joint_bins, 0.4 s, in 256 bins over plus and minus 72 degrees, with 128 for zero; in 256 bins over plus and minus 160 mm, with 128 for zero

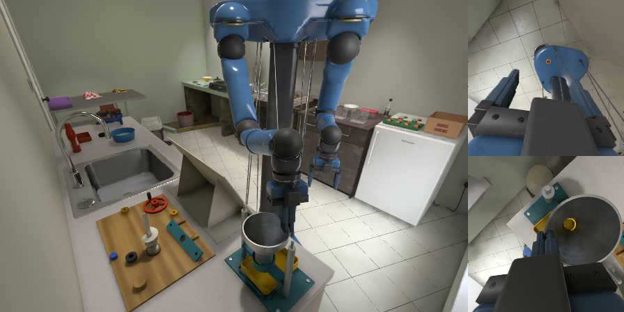R joints -26 35 78 -1 -98 5, 621 47 193, 23 9 -97, 35 -94 0, 5. L joints -4 -38 136 0 -92 4, 227 205 77, 10 0 -100, 0 -100 0, 94. Torso joints 845. Base. Camera 1078 6 634, -87 -19 -46, -21 98 -2

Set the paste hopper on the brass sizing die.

128 128 126 128 130 128 12 128 128 128 128 128 128 255 128 128 128 128
